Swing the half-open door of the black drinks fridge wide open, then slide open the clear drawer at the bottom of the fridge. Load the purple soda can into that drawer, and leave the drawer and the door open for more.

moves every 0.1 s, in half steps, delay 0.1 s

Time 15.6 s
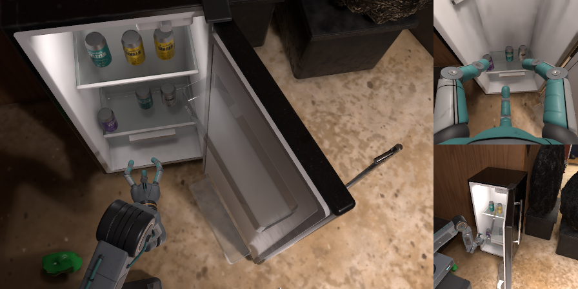C568 R452824354483531593584554498065t500459646i535520646m465520647e459726286

R500546500e500550500
R500546500e498550500
R500548500e498552500
R500550498e498554500
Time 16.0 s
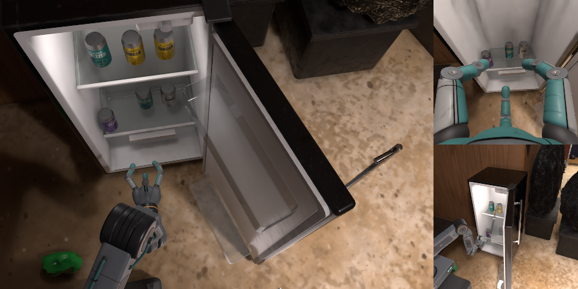C568 R452832354483531593584554498065t500459646i535520646m465520647e459734286

R500550498e500554500
R500548498e500552500
R500542500e498546498
R500536500e496540496
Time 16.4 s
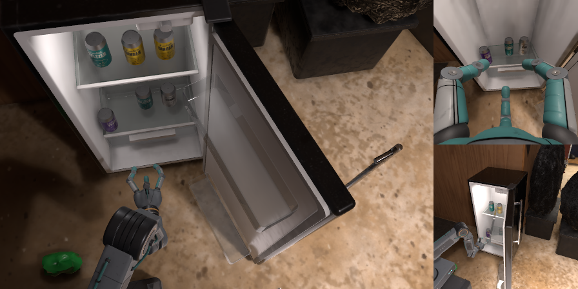C568 R452840354483531593584554498065t500459646i535520646m465520647e459742286

R500526500e496530496
R500518498
hold
hold
